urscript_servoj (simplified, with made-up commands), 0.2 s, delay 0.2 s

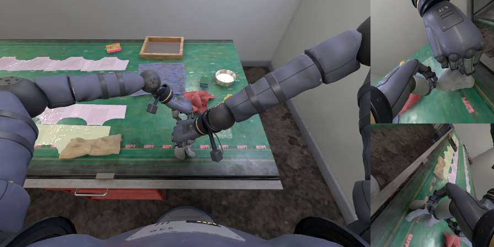R joints 108 21 -136 121 40 -16 42, 391 5 981, 17 0 -98, 0 100 0, 0, tips 16 42 123, 23 55 125, 6 55 125, -11 43 56, -22 42 51. L joints 82 30 -101 91 111 -46 -42, 486 10 981, -8 -1 -100, 1 100 -1, 0, tips 16 -44 122, 24 -55 125, 6 -53 123, -10 -43 56, -22 -42 51. Torso joints 799. Base. Head 0 55. Camera 122 0 1499, 57 0 -82, 0 -100 0
right: servoj([1.8932, 0.3642, -2.3733, 2.1159, 0.7007, -0.2716, 0.7328])
right: rq_move(255)
right: set_thumb([0.016, 0.042, 0.123])
right: set_index([0.023, 0.055, 0.125])
right: set_middle([0.006, 0.055, 0.125])
right: set_ring([-0.011, 0.043, 0.056])
right: set_little([-0.022, 0.042, 0.051])
left: servoj([1.4281, 0.5237, -1.7574, 1.5841, 1.9450, -0.8095, -0.7263])
left: rq_move(255)
left: set_thumb([0.016, -0.044, 0.122])
left: set_index([0.024, -0.055, 0.125])
left: set_middle([0.006, -0.053, 0.123])
left: set_ring([-0.010, -0.043, 0.056])
left: set_little([-0.022, -0.042, 0.051])
set_torso([0.799])
set_base([0.000, 0.000, 0.0000])
set_head([0.0006, 0.9602])

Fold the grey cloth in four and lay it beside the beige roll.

right: servoj([1.8709, 0.3260, -2.3184, 2.1261, 0.7082, -0.3325, 0.7609])
right: set_thumb([0.016, 0.046, 0.121])
right: set_index([0.023, 0.052, 0.123])
right: set_middle([0.006, 0.052, 0.123])
right: set_ring([-0.011, 0.044, 0.055])
left: servoj([1.4330, 0.5933, -1.7549, 1.6539, 1.9355, -0.8174, -0.7225])
left: set_thumb([0.017, -0.058, 0.116])
left: set_index([0.022, -0.046, 0.122])
left: set_middle([0.006, -0.047, 0.120])
set_base([0.000, 0.000, 0.0002])
